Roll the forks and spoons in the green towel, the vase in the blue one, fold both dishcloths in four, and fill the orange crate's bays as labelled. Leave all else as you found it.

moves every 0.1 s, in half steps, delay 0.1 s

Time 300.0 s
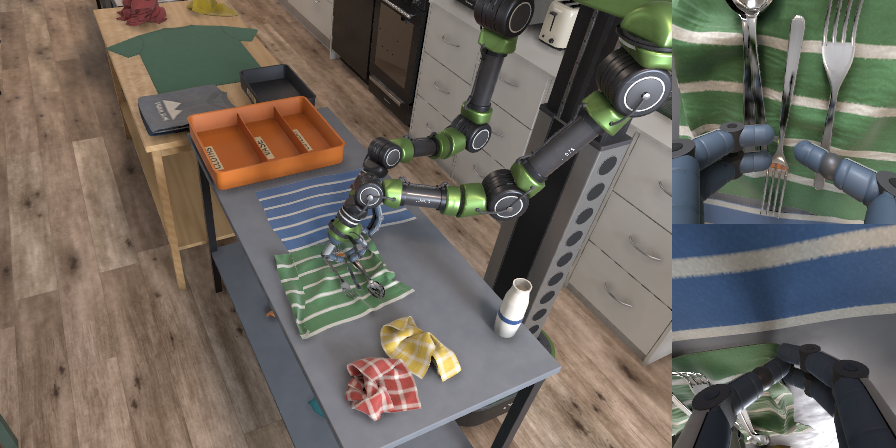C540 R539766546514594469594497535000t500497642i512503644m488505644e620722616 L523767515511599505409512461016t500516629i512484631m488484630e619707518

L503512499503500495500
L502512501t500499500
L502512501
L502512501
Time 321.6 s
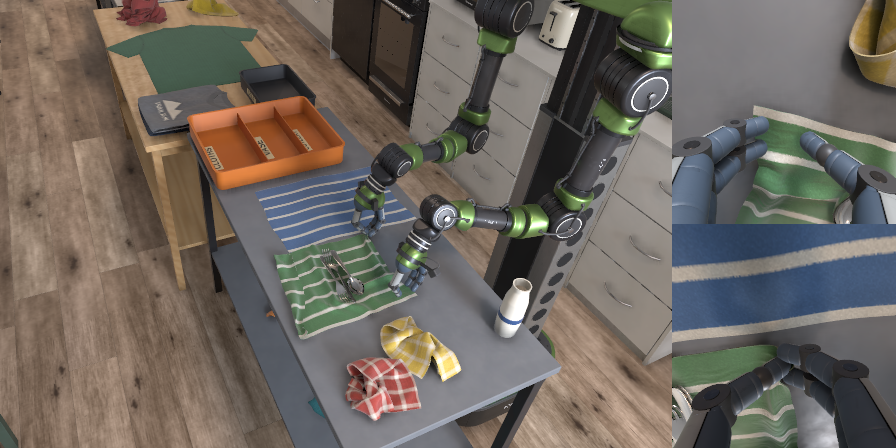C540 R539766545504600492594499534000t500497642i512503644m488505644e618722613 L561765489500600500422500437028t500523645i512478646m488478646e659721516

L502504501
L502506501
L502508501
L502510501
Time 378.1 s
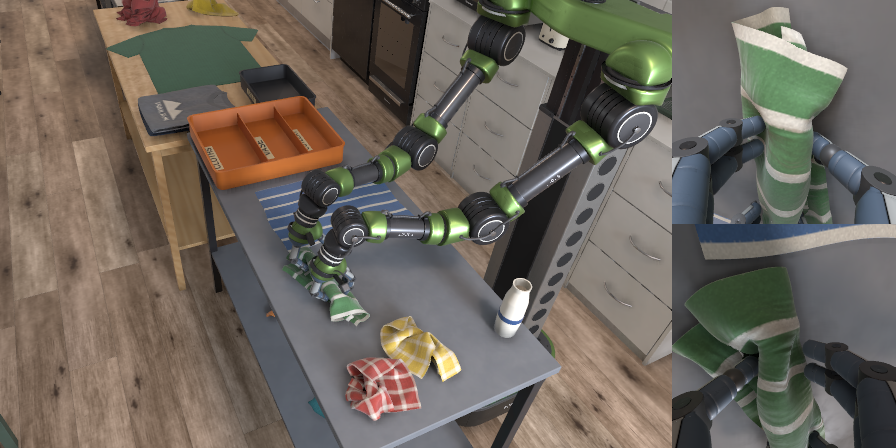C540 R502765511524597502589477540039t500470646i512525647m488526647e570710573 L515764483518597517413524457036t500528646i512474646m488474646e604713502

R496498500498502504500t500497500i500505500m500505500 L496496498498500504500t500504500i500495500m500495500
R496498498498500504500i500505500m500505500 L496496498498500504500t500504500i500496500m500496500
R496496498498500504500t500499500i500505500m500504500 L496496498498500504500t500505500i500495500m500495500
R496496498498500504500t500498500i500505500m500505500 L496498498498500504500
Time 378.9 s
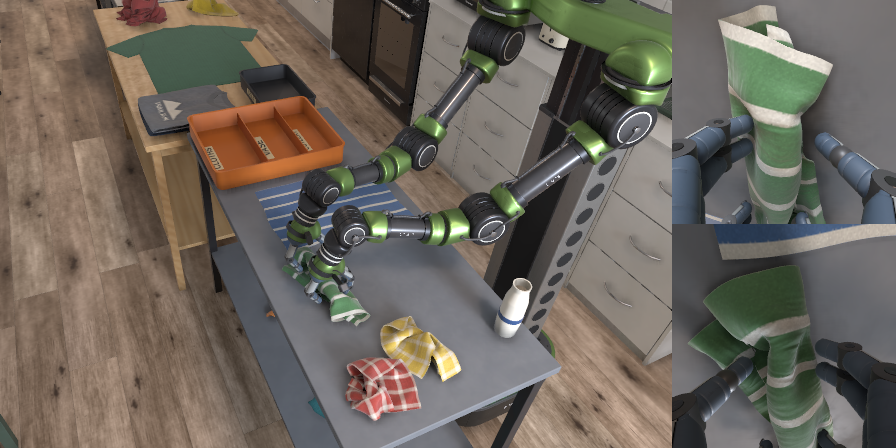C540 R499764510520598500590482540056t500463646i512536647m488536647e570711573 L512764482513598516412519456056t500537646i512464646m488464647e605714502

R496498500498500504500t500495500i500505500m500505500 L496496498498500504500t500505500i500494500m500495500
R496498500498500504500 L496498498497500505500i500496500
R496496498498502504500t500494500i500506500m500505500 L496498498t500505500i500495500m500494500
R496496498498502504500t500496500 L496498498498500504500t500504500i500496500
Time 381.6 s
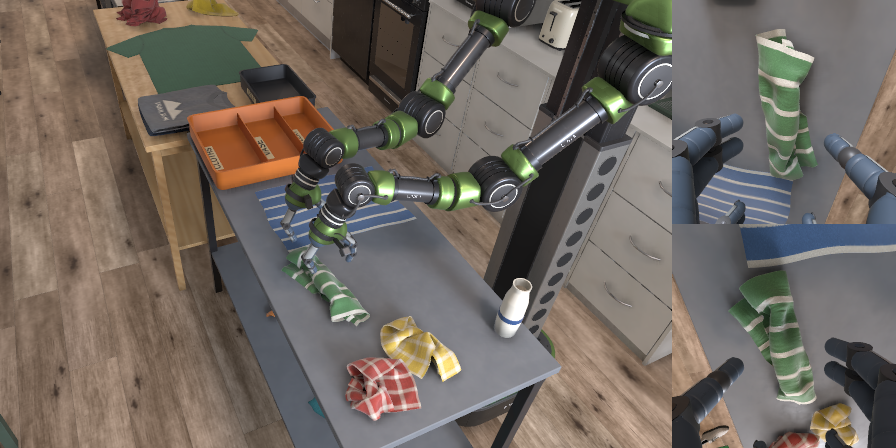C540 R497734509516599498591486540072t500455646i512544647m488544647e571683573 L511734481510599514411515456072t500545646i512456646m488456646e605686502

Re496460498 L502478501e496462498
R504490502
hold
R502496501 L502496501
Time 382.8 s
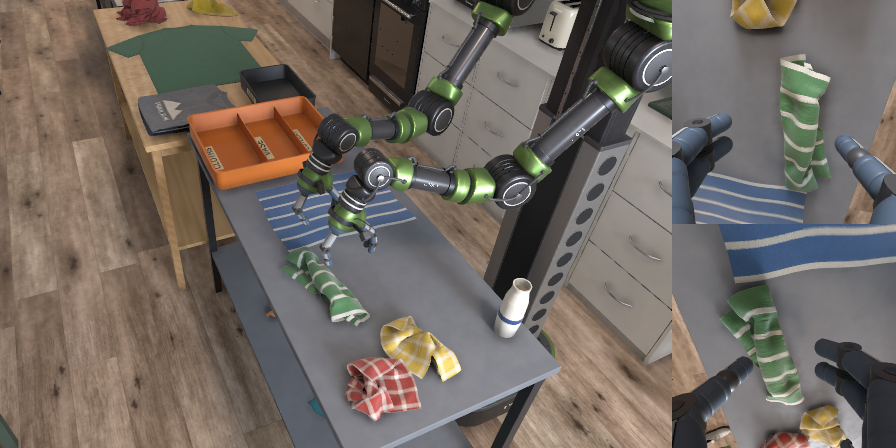C540 R505729518512599498591489539052t500465646i512534647m488534647e579687581 L524729483512599500411510455095t500556646i512445647m488445647e617690508

R553500562501502507500t500503500i500498500m500498500 L596506516470500493500
R553500562501502507500t500511498i500491499m500491499 L596506516471500491500
R553500562501502507500t500499501i500499501m500499501 L597504519473502492500
R555500563501502507500t500507499i500494499m500494499 L597504519472502494500
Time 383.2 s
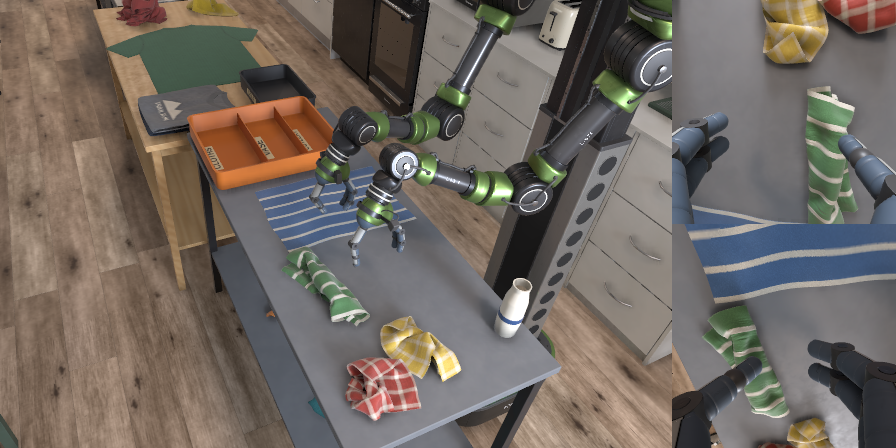C540 R514729529507600498592494538039t500473645i512529646m488528646e590696590 L541730486515597482411505454098t500558646i512443647m488443647e631699513

R555498563501502507500t500496502i500501501m500502501 L597504519472502494500
R555498563502502505500t500497501 L598506517470500493500
R553500562502502505500 L596508516471500491500
R553502562502502505500t500502500i500498500m500497500 L593510512471502491500
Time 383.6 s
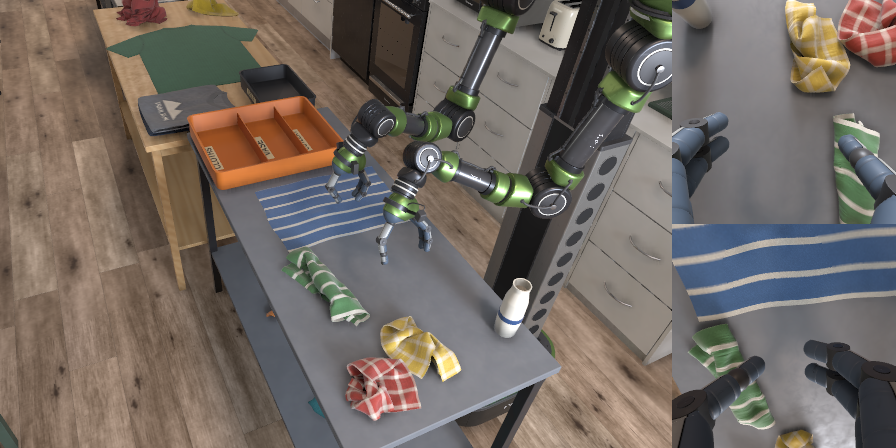C540 R523729540503600499593498537036t500473645i512526646m488527647e601702599 L558731488518592466411501454098t500558646i512443647m488443647e647704517

R556502561t500508498i500495499m500494499 L591514509470502488500
R558502560501502503500t500503500i500497500m500497500 L591518504467502485500
R560504561t500508498i500493499m500493499 L590522502466500482500
R561504559502502501500t500498501i500500501m500501500 L589524499465500481500
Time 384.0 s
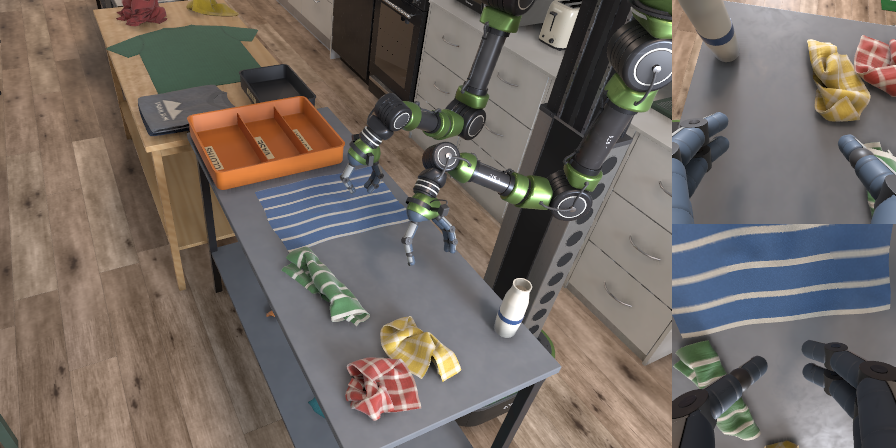C540 R533730551500600499593500536030t500477645i512524646m488523646e612706608 L575734490523583449410498456098t500558646i512443647m488443647e662707519

R561506559i500501500m500501500 L589526499465500481500
R559506558500502500500 L587526498465502481500
R559506558500502500500 L588526496465502481500
R561504559 L588526496466500482500
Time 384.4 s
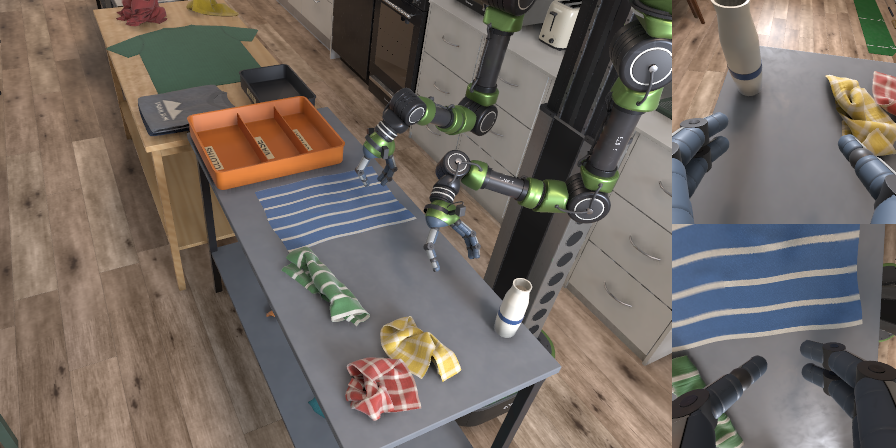C540 R543731561499600500594501535030t500476645i512523646m488523646e623707618 L591738489531567432410498456098t500558646i512443647m488443647e673707517

R561504559501502498500 L588526497466500482500
R558504556501504498500 L583524497468500483500
R540502538 L558516498477502487500
hold
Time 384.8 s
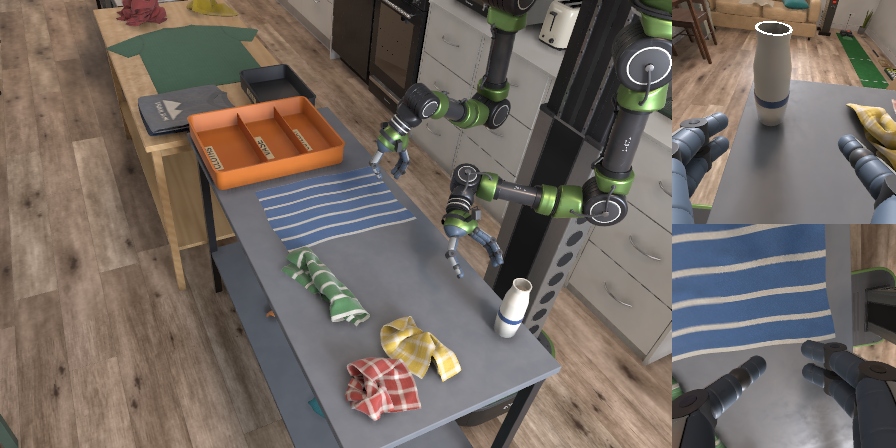C540 R554732572500600499594500533031t500475646i512524646m488523646e635706627 L606742488537547420410499457098t500558646i512443647m488443647e683706514

R506500505 L509502500496500498500
hold
L500500500
hold
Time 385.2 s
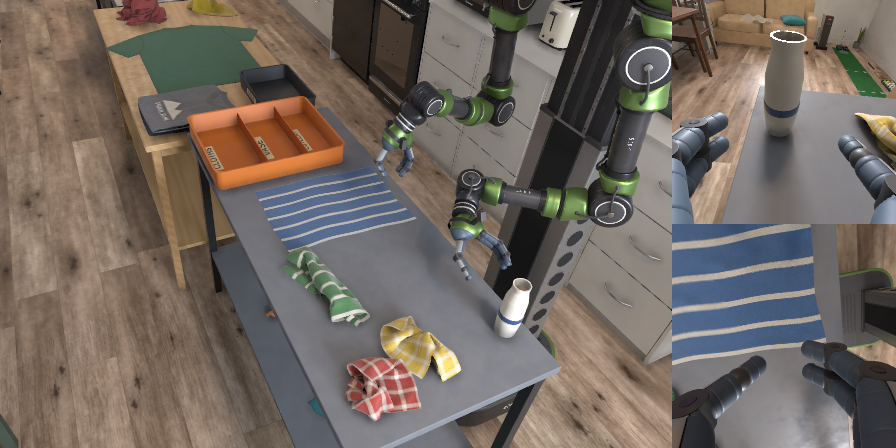C540 R556732574500600500595500532031t500475646i512524646m488523646e638705629 L610743488538542418409499458098t500558646i512443647m488443647e685705513

hold
R502498501 L511506485t500497500i500502500m500502500
L520514467t500491501i500507501m500507501
L525520455t500496500i500504500m500504500
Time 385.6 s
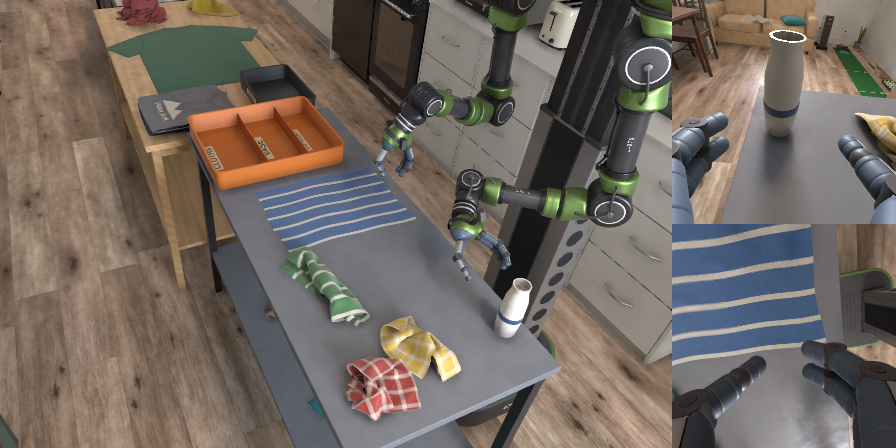C540 R556732574500600500595500532031t500475646i512524646m488523646e638705629 L610743487538542418409499458098t500558646i512443647m488443647e685705513

L527520451t500501500i500499500m500499500
L527520451500500500500
L527520451
L525518455i500499500m500499500
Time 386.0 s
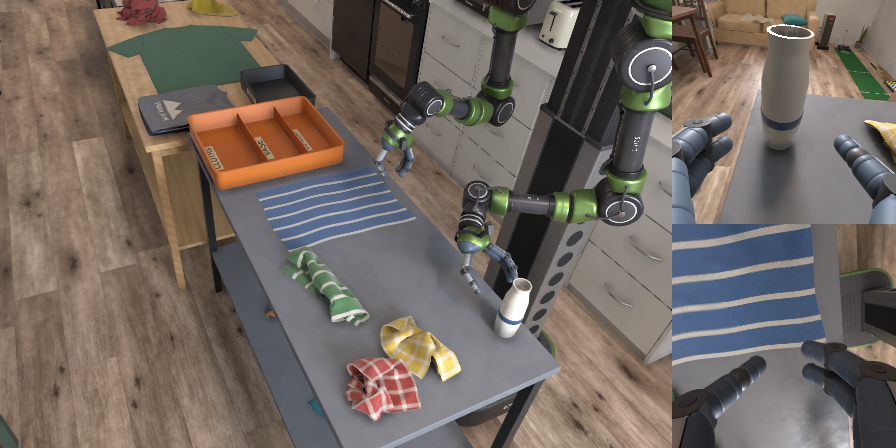C540 R556732574500600500595500532031t500475646i512524646m488523646e638705629 L614747478538542418409500457093t500555646i512445647m488445647e691704513

L524518458t500497500i500504500m500504500
L519516463t500494500i500505500m500505500
L518514466t500498500i500502500m500502500
L515512472t500492500i500506500m500506500
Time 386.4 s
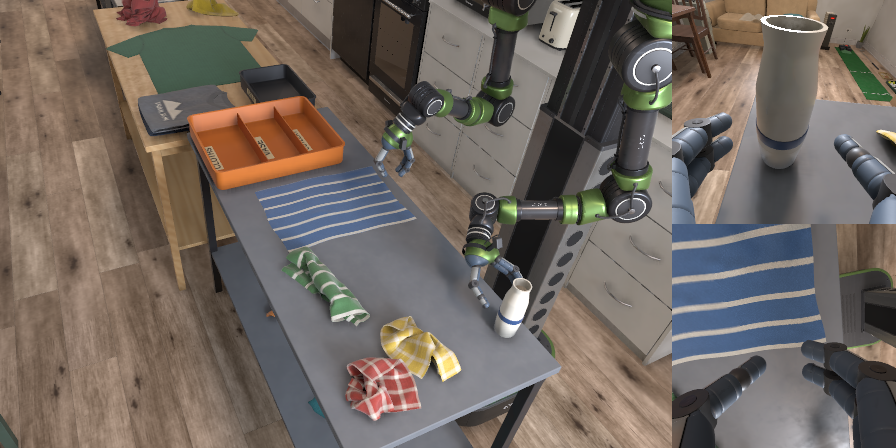C540 R556732574500600500595500532031t500475646i512524646m488523646e638705629 L618750471538542418410500457089t500553646i512447647m488447647e695703515

L514512475t500501500i500501500m500501500
L513510477
L512510479i500498500m500498500
L512510479
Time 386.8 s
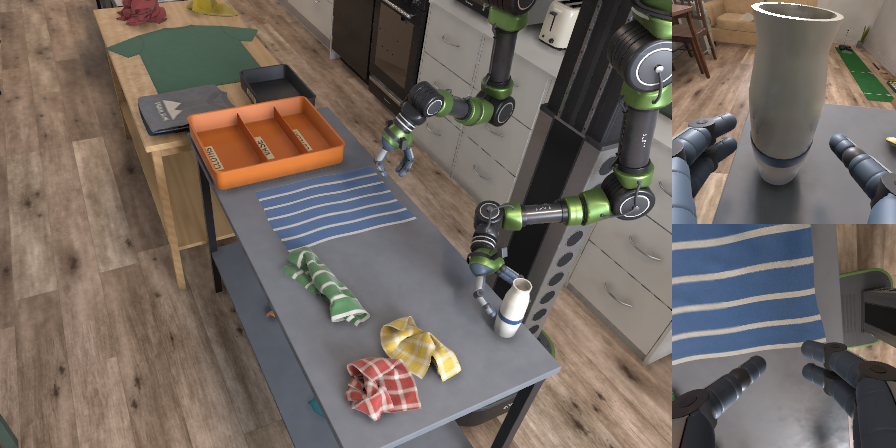C540 R556732574500600500595500532031t500475646i512524646m488523646e638705629 L620752466538542418409500457084t500551646i512450647m488450647e697703517

L512510479
hold
L505504494
hold
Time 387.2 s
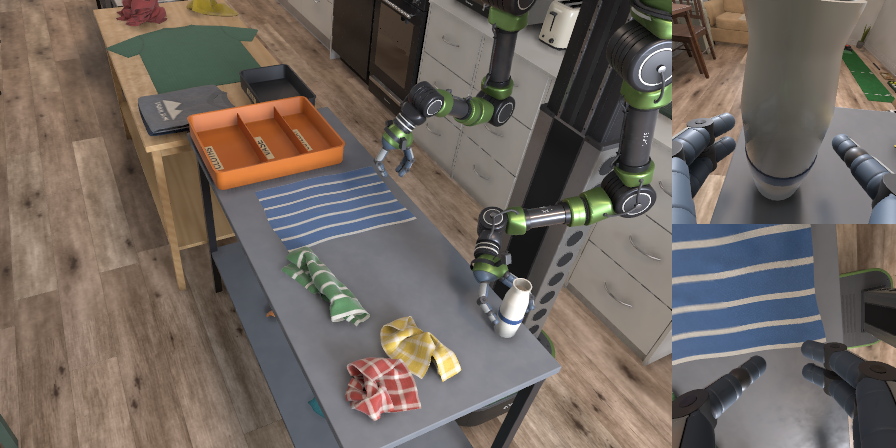C540 R556732574500600500595500532031t500475646i512524646m488523646e638705629 L622754462538542418410500457087t500553646i512449647m488449647e698702519

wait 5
L500498500
hold
hold
Lt500496500i500505500m500505500
hold
Lt500496500
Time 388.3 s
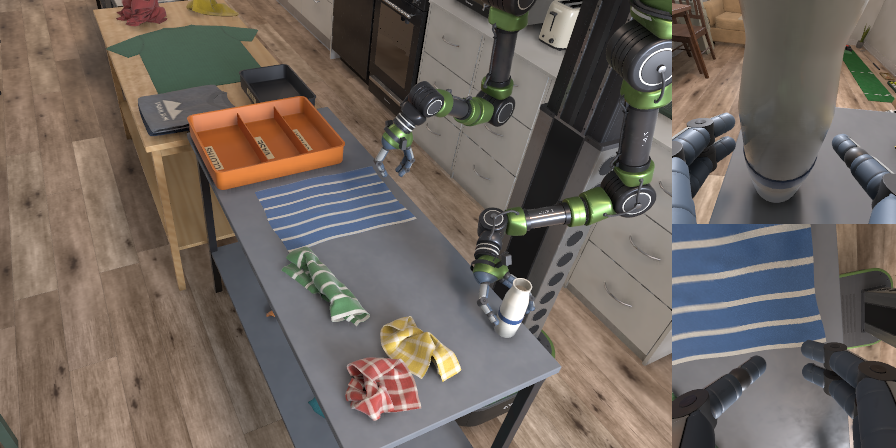C540 R556732574500600500595500532031t500475646i512524646m488523646e638705629 L622754462538542418409500458086t500552646i512449647m488449647e698703520

Lt500496500i500505500m500505500
Lt500496500i500505500m500505500
Lt500496500i500505500m500505500
Lt500496500i500505500m500505500
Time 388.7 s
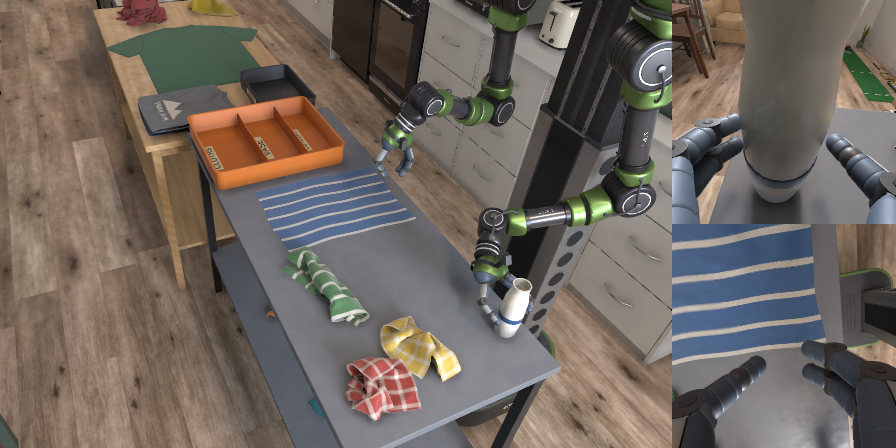C540 R556732574500600500595500532031t500475646i512524646m488523646e638705629 L622754462538542418409499458073t500546646i512456647m488456647e698703520

Lt500496500i500505500m500505500
Lt500496500i500505500m500505500
Lt500495500i500505500m500505500
Lt500495500i500505500m500500499
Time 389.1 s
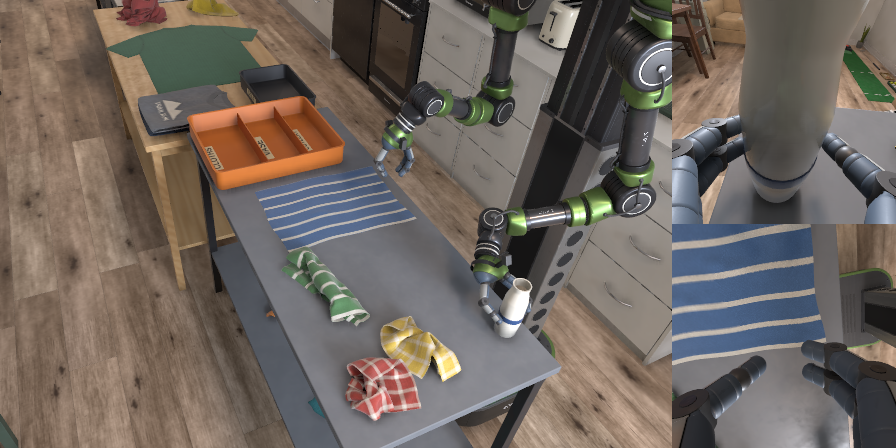C540 R556732574500600500595500532031t500475646i512524646m488523646e638705629 L622754462538542418409500458064t500542646i512462647m488461647e698703520

Lt500495500i500505500m500499500
Lt500495500i500505500
Lt500499500i500501500m500501501
Lt500492498i500506499m500507499
Lt500485496i500512497m500513498
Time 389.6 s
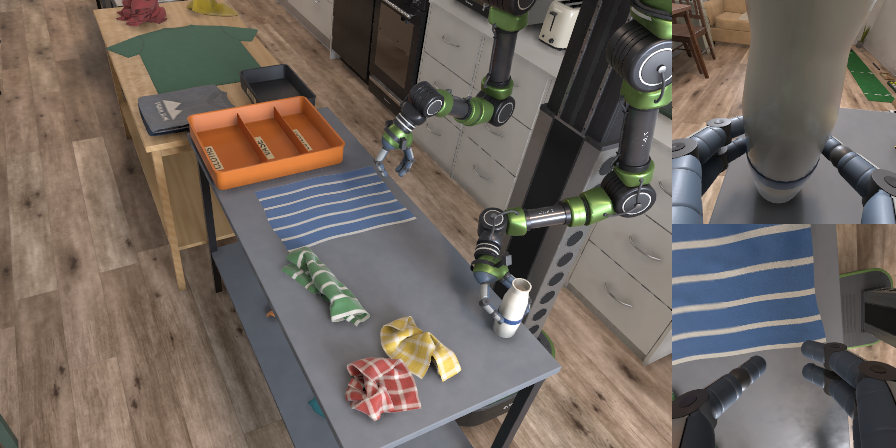C540 R556732574500600500595500532031t500475646i512524646m488523646e638705629 L622754462538542418409499458057t500537646i512465647m488461647e698702520

Lt500480495i500517496m500516497
hold
Lt500480495i500518496m500517497
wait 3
L499490502
L498482504
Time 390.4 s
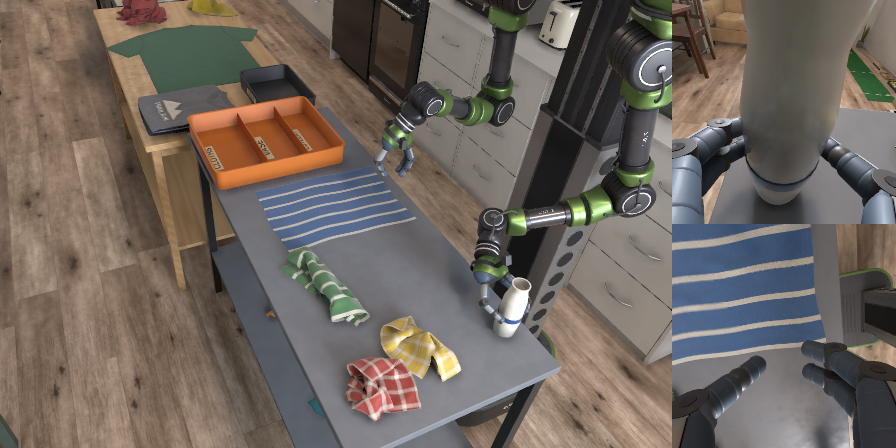C540 R556732574500600500595500532031t500475646i512524646m488523646e638705629 L622754461538542418409500458053t500535645i512466646m488463646e698703520

L496474505
L495472506
L490470508502500501500
L485468513505500503500
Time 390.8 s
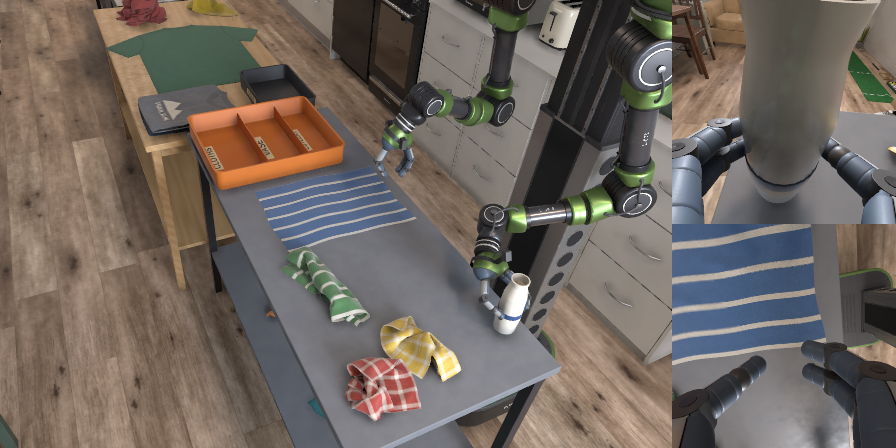C540 R556732574500600500595500532031t500475646i512524646m488523646e638705629 L621751462538542418409500458053t500535645i512466646m488463646e698702519

L475468521513500506500
L464466530520500509500
L456466537525500512500
L449464543529500513500
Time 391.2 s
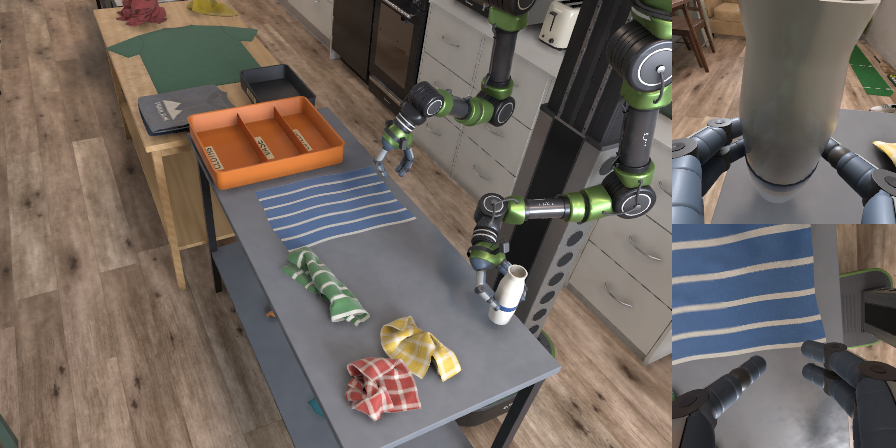C540 R556732574500600500595500532031t500475646i512524646m488523646e638705629 L617746465537549421409500458053t500535645i512466646m488463646e697703518

L446462545531500514500
L443464546531500514500
L446466545533500515500
L446472545532500517500
